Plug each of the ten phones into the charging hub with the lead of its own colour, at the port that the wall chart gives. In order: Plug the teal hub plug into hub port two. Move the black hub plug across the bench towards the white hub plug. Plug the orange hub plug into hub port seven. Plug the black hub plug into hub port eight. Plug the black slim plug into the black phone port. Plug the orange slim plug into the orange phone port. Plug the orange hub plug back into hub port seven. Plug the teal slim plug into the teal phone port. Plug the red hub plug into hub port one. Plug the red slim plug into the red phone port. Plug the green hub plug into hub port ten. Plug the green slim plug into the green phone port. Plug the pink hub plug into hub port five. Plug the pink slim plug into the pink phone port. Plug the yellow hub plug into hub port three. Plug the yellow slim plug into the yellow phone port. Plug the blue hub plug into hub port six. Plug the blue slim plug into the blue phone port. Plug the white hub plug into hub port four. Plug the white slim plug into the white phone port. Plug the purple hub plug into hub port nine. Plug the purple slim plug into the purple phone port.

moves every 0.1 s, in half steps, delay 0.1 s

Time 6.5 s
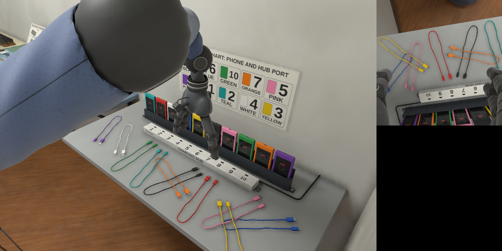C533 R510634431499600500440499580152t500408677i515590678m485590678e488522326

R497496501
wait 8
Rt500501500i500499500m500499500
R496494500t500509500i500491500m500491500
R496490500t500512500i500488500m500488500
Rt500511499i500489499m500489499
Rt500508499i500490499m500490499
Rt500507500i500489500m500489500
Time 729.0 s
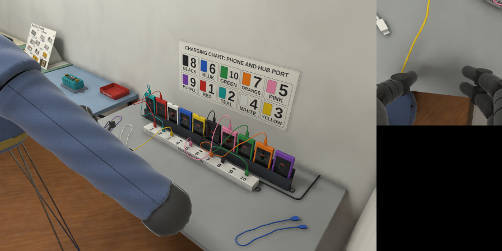C533 R437687467541590515580473447072t500452676i515547678m485547678e491630359

R499490518509492496500
R502494533514478492500
R503502545515462485500
R503508545513454484500e551432507
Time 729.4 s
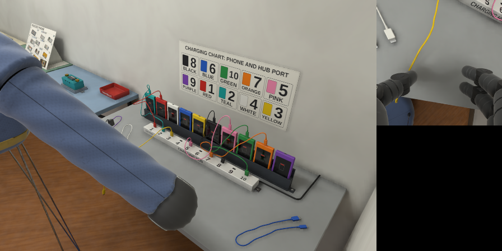C533 R438686473543587526584472454072t500452676i515547678m485547678e494626361

R499508536505456487500e544440511
R493506526498458487500e537448520
R491506525496458486500e537446532
R494506519493460487500
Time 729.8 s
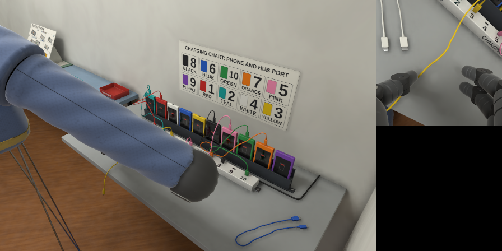C533 R438688481542580542591463481072t500452676i515547678m485547678e505612369

R494506515489464487500
R490506510489464487500e524462539
R491506509490464485500e535436574
R493502517484454480500e537428582
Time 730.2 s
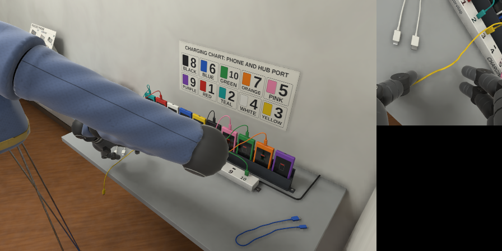C533 R437689484538579549588453507072t500452676i515547678m485547678e512603379

R490508518473436471500e518460551
R488506514467424465500e505492516
R490502510466424466500e492524486
R488504505467428468500e486532492
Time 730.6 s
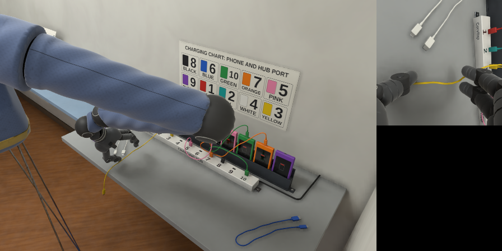C533 R435690488531580551562442554072t500452676i515547678m485547678e517592396

R485498506466424467500e496502548
R485496510464420466500e505468585
R485496510462416465500e510446593
R484498505461412467500e509438583
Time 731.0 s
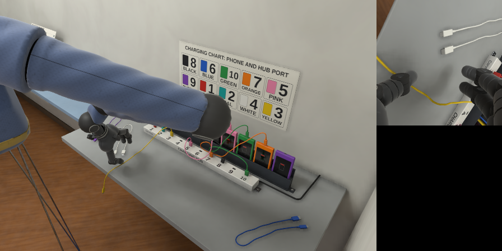C533 R432691489523586546507451587072t500452676i515547678m485547678e515594403

R481494501459410471500
R482492499462408474500
R481492497461408479500e507442554
R481494494464406482500e503444548
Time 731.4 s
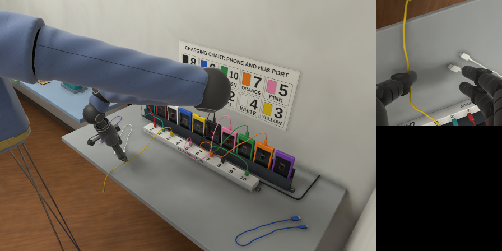C533 R429691488514593535442479579072t500452676i515547678m485547678e516583419

R480492496467406486500
R481494494466406491500
R479492493468406496500
R475494491470406501500e499462531
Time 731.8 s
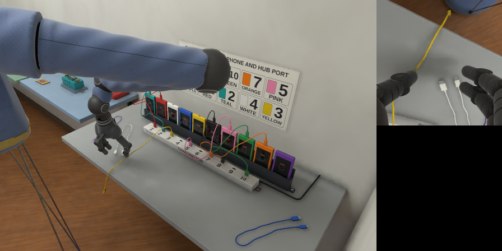C533 R425690486504598518403499526072t500452676i515547678m485547678e516574429

R476494489472404505500e496466532
R475494486474406511500e495472529
R475496484476410514500e494480527
R472500480479418518500e495484525
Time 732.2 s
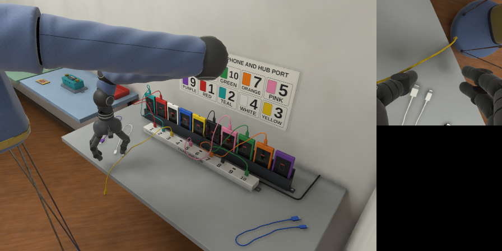C533 R420689483493600498409493459072t500452676i515547678m485547678e515567436

R471506477480434519500e491496525
R475510479484456516500e491508516
R483516486490478510500e494514506
R489522491495492504500e497514501
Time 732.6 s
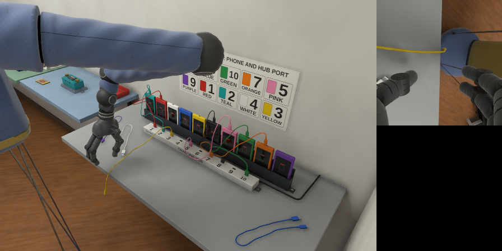C533 R415691478485597482435476427072t500452676i515547678m485547678e513566442

R496528495
R496530498
R500528496
R506520494
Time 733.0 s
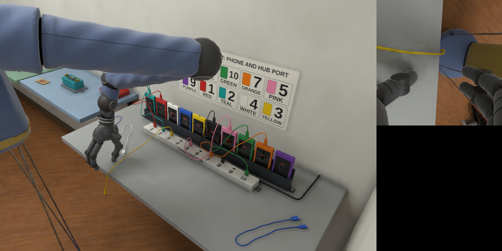C533 R414697477484597480437475427072t500452676i515547678m485547678e512570443

R511508488
R516502479
R521502475
R525502471t500498501
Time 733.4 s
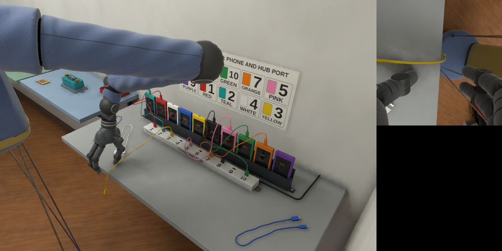C533 R417699474484597481437476426071t500453676i515547678m485547678e513571439

R530502466
R531502465
R535502462t500497501
R536502463e521502434
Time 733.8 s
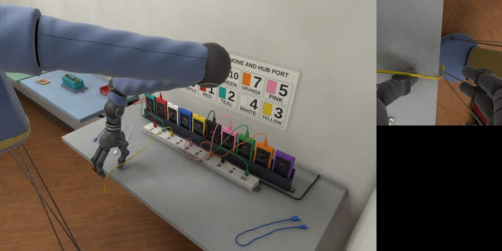C533 R424699468484597482437476426071t500453676i515547678m485547678e517570430

R538502464e519502433
R541502463t500497501
R542502466t500496501
R541502468
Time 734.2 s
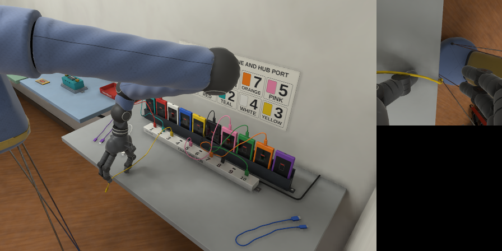C533 R432699461485597482437476426071t500453677i515547678m485547678e521569417

R541502468
R543502467
R544502470
R544500470
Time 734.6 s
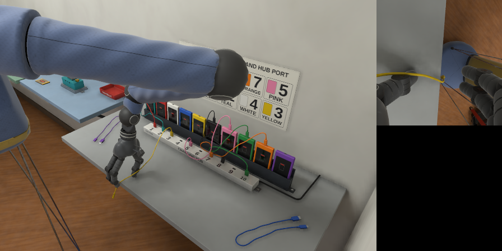C533 R441699455485597482437476426072t500452677i515547678m485547678e523567406

R545500472t500496500e508480452
R546502475
R547502478
R548500479
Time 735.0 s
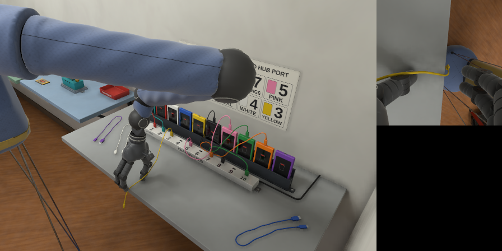C533 R451699450484597482437476426072t500452677i515547678m485547678e525563395

R547500480
R547500480
R548500483
R550500484
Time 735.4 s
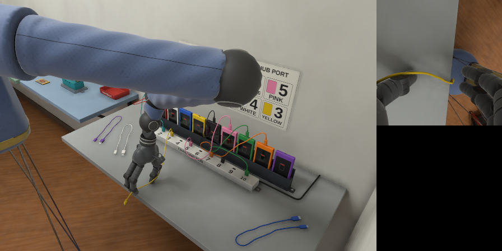C533 R461699446484597482437476426073t500451677i515547678m485547678e526560386

R549500486t500498501e501484469
R550500489e501484473
R550500491e501486473
R550498489t500498500e499490477
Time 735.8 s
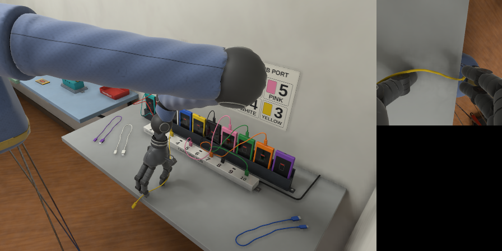C533 R472699443484597482437476426072t500452677i515547678m485547678e526557379

R550498489
R549498490
R550498493
R544498495
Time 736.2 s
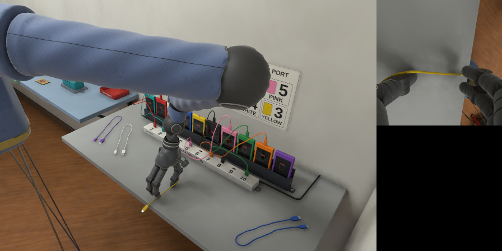C533 R482699441484597481437475426072t500452677i515547678m485547678e526555374

R541498495
R537498495
R530498496
R521496495
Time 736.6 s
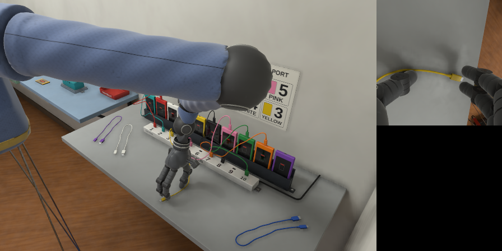C533 R491699440484597481437475426073t500451677i515547678m485547678e526553371

R513492498t500499500
R503484499
R495470502t500501500
R490456501e501476494
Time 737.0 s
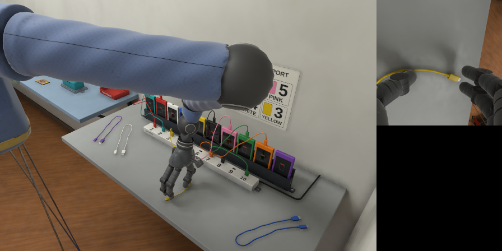C533 R494697440484597481437475427074t500450677i515547678m485547678e526552369

R487442502
R487444502t500501500
R491466500
R496488500
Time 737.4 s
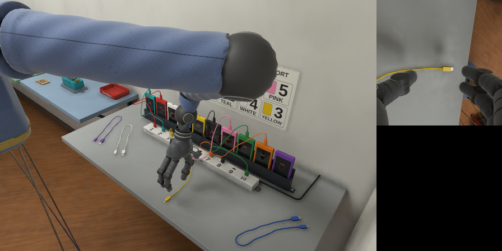C533 R492686440485597481437476426073t500451677i515547678m485547678e526547367

hold
hold
R493488496503496499500t500506492i500493490m500493490
R488480489504486500500t500510487i500488482m500488482
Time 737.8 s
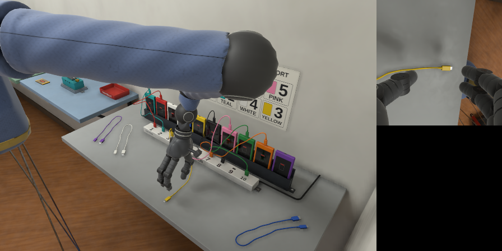C533 R492686440484597481437475426072t500452677i515547678m485546678e526546367

R477480476513462501500t500512483i500489483m500489483
R469488469521438500500t500510489i500490491m500490491e488492439
R468496466524422502500t500507494i500490497m500490497e485494432
R473500471524414502500i500488499m500487499e482498429
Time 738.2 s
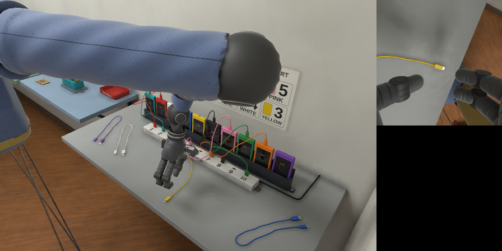C533 R487683435489599488464485408043t500466660i515532660m485532660e524545358

R478500478521412503500t500503500i500488500m500488500e482504433
R480500482519410503500t500505500i500495500m500495500e483504445
R486502488516410504500t500508500i500495500m500496500e487498458
R489500491513410505500t500507500i500499500m500499500
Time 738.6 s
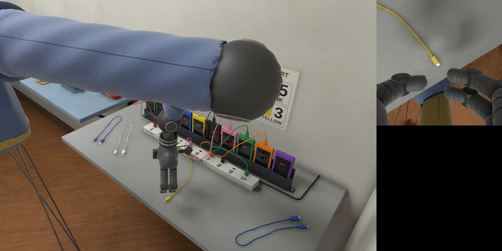C533 R483684431492600497528499404026t500471659i515520660m485520660e521544347

R493504496509418505500t500505497i500494498m500494498
R497508501506432506500t500503500i500499500m500499500e493522487
R498516504503456504500t500501499i500498499m500498499e496530491
R497520501501480503500t500509496i500494497m500494497
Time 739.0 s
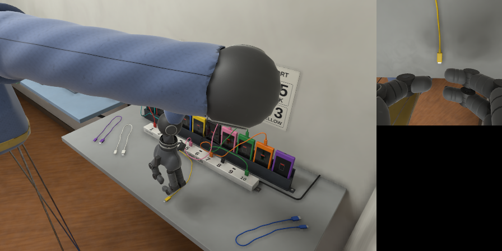C533 R483686431489599498573507432016t500478658i515517659m485517659e520545343

R498514499500494500500t500500501i500501500m500501500
R498504499t500501502m500503502
R497498501i500504502m500504502
Rt500500501
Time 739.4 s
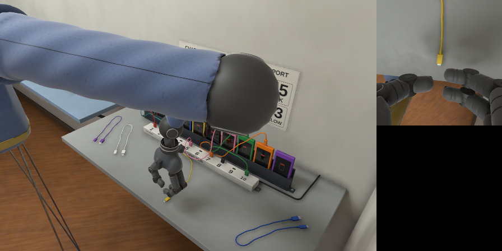C533 R483689430489599498577507436014t500480658i515517659m485517660e520548344

Ri500501501
hold
R497500501
R501508507500502500500
R506518515500506500500
R511534522500508500500
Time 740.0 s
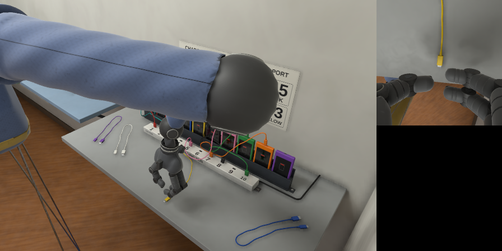C533 R483690431489599498576507435015t500480659i515518660m485518660e520549345

R512544523500508500500
R506548517
R503540511501504498500
R500526504
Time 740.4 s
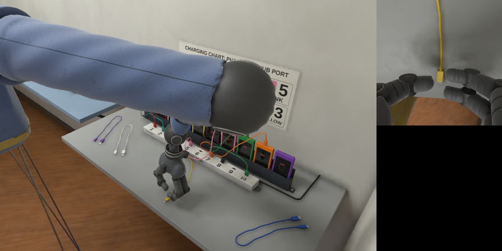C533 R486700436488599498573507432015t500480659i515518660m485518660e522553351

R497514501
Re500500500
hold
hold
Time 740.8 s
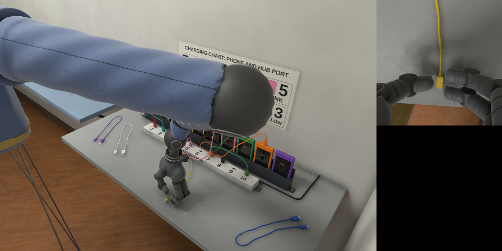C533 R486703436489599498572507431015t500480659i515518660m485518660e522556352

hold
R499500502501498498500
R499504502502498496500
R497508501503498495500
R497508501
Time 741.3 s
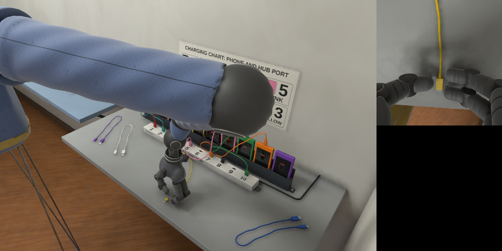C533 R486704436490600499573507432015t500480659i515518660m485518660e522556352

R497506501
R498506499
R498506499
R497506501
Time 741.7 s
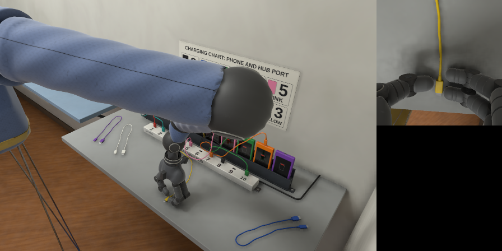C533 R486706436491600500573506432015t500480659i515518660m485518660e522557353

R497504501
R497496501
hold
hold
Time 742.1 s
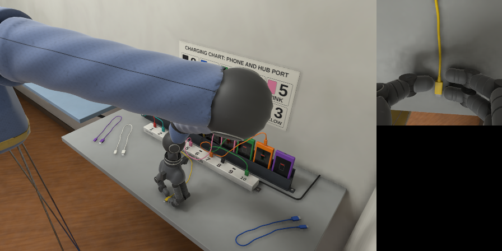C533 R486706436491600500573506432015t500480659i515518660m485518660e522557353

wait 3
Rt500505500i500495500m500495500
hold
R497500501t500505500
Rt500504500i500495500m500495500
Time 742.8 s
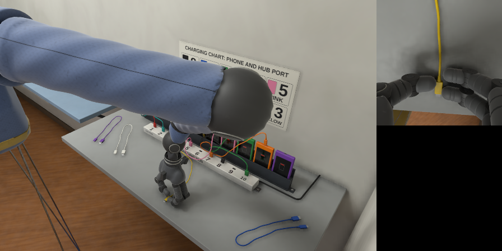C533 R486706436491600500573506432007t500484659i515514660m485514660e522557353

Rt500499500i500496500m500501500
Ri500496501
Ri500495500
Rt500503498i500499499m500497499
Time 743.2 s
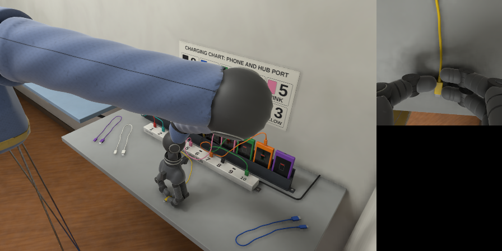C533 R486706436491600500573506432005t500484659i515510660m485514660e522557353

R496498500t500504498m500496499
Rt500505498i500500499
hold
Rt500503499
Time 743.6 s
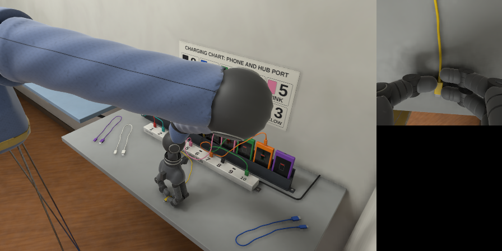C533 R486706436491600500573506432004t500486658i515510660m485514660e522557353

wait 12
R498496499
R498494499
R497492501
Ri500498499m500496499
Rt500504498m500495498
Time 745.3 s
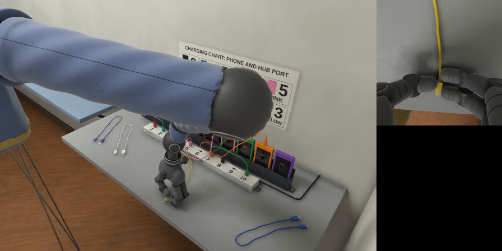C533 R486706436491600500573506432003t500486658i515510660m485514660e522557352

Ri500498499
Rt500505498i500497499
Rt500505497i500497498m500494497
Rt500506497i500496498
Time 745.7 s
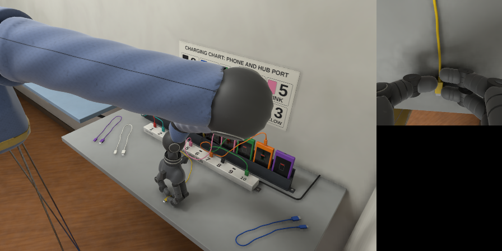C533 R486705436491600500573506432003t500486658i515509659m485514661e522557352

Rm500493497
hold
Rt500508496i500496497m500492496
hold
Rt500509495i500495497m500491496
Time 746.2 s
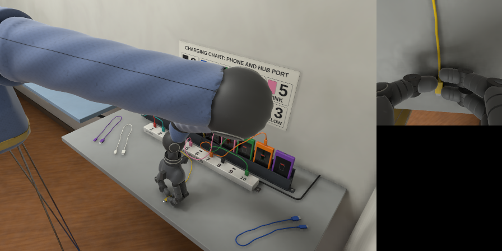C533 R486705436491600500573506432002t500486658i515509659m485514661e522557352

hold
Ri500494497
Rt500510494m500490495
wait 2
Rt500506496i500498497m500494496
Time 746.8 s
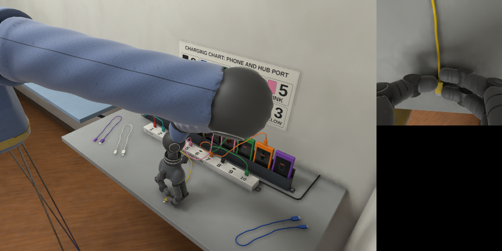C533 R486705436491600500573506432002t500486659i515508660m485514661e522557352

Rt500498498i500505499m500500498
Rt500493500i500510500m500505499
Rt500492501i500511501m500506500
Ri500507501
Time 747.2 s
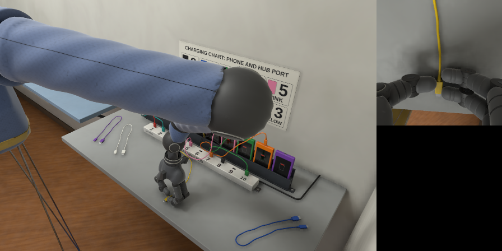C533 R486705436491600500573506432010t500483658i515514659m485516659e522557352

Rt500498501
Rm500501500
hold
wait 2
R498484499
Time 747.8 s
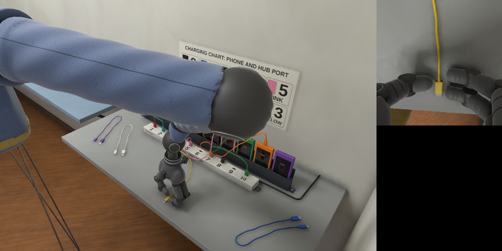C533 R486705436491600500573506432018t500479659i515519660m485520660e522557352

R496468498
R491446495
R485434490
R484436484
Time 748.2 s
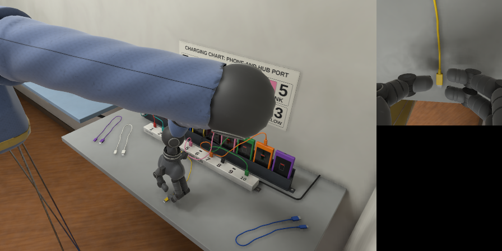C533 R486698435491600500573506432018t500479659i515519660m485520660e521554350

R482448483
R483464489
R490476492e498484487
R493488496e498492495
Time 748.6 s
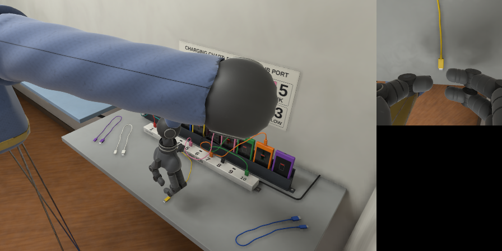C533 R483688432491600500573506432018t500479659i515519660m485520660e520550343

Re499496493
hold
hold
R500508504499498502500t500501499
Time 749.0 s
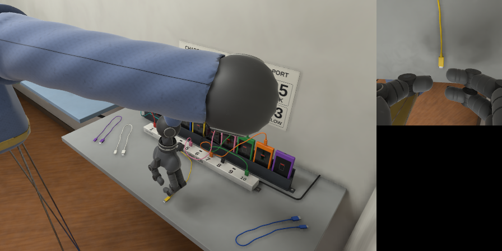C533 R483688432491600500573506432018t500479659i515519660m485520660e520549343

R506520510499496502500t500503498i500499499m500498499
R509536516499494502500t500501499i500500501m500499500
R511546517498494504500t500503499i500498499m500498499
R508550514498494504500t500505498i500496498m500496498
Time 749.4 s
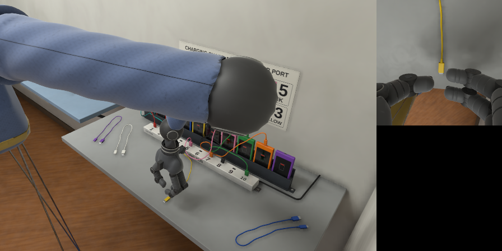C533 R484693434490599499575507435016t500481658i515519660m485519660e521551347

R505544507t500507497i500494497m500494497
R501530503t500498501i500501501m500500501
R497516501
R497506501i500503502
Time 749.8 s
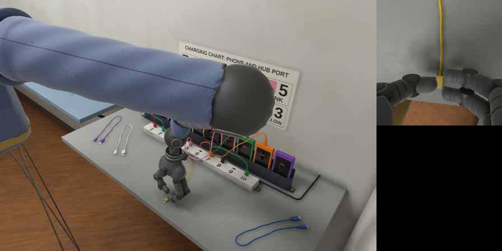C533 R486702436488599498577508436009t500484657i515516659m485515659e522555352

Rm500502501
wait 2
R497500501501500498500
R496504498500500496500
R496508498500500496500
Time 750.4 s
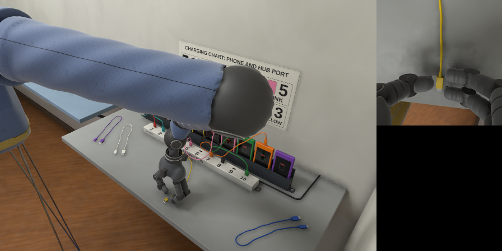C533 R486703436489599498577508436015t500481658i515518660m485518660e522556352

R497508501e502500505
R497506501501500498500
R497504501
R496506498
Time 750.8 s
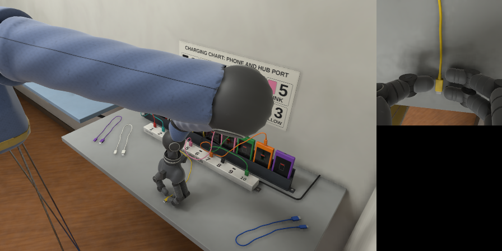C533 R486705436491600498577506436015t500481658i515518660m485518660e522556354

R498506499
R497504501
R497496501i500501501
Ri500501502
